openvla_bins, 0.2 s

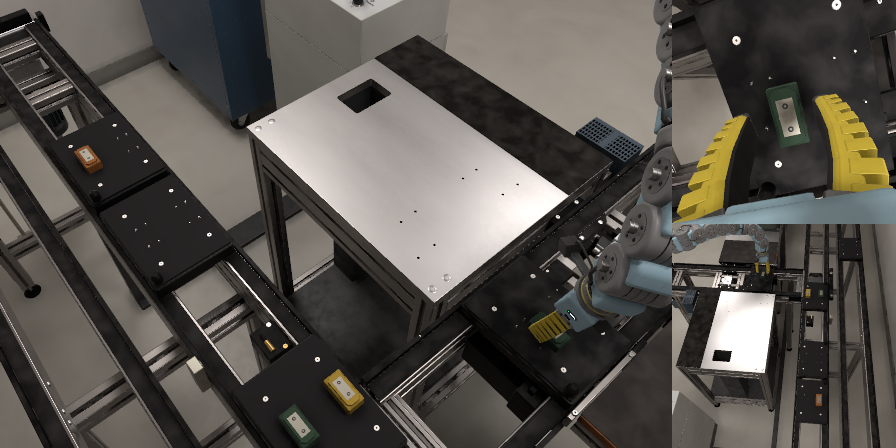R 356 158 958, -16 41 90, 80 -48 36, 53. Base. Camera 1800, -1 -61 -79

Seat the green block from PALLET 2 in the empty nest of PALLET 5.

129 137 140 128 128 129 144 128 128 128
